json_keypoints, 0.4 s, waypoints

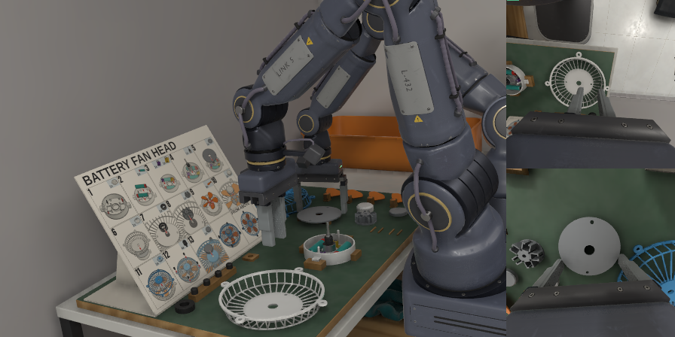R 520 -234 41, 0 0 -100, 98 19 0, 104. L 342 259 185, 0 0 -100, -1 100 0, 26. Base. Camera -223 1109 590, 55 -79 -27, -83 -54 -11
{"right": {"points": [519.3, -234.9, 161.4, 458.5, -246.2, 41.2, 580.7, -222.8, 41.5]}, "left": {"points": [341.3, 259.4, 304.7, 341.6, 282.3, 184.7, 342.0, 236.1, 184.8]}, "base": [0.0, 0.0, 0.000]}

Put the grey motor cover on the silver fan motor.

{"right": {"points": [496.2, -200.0, 207.1, 442.5, -210.0, 87.0, 550.6, -189.3, 87.3]}, "left": {"points": [341.7, 259.0, 305.0, 341.9, 282.0, 185.0, 342.3, 235.8, 185.1]}, "base": [0.0, -0.1, 0.000]}
